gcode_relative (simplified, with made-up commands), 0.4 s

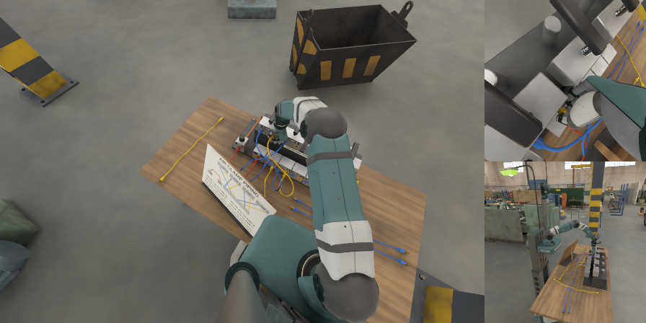R 542 386 1000, -6 57 -82, 1 -82 -57, 8, tips 12 36 124, 21 60 126, 3 58 126. Base. Head 34 63. Camera -10 207 1811, 38 25 -89, 55 -83 0

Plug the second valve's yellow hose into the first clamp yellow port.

G91 G1 X-5.4 Y-1.7 Z-1.8 A-0.2 B0.3 C0.0 S0.0
